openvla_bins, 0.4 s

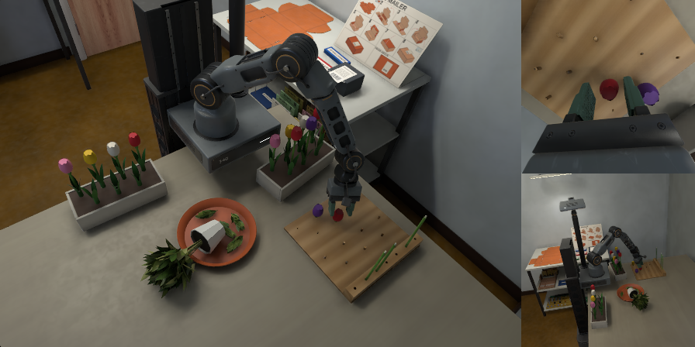R 256 117 1194, -4 88 48, -100 -1 -6, 47. Base. Camera 1058, 5 -64 -77

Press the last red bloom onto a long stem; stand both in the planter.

127 148 151 128 128 128 127 128 128 128
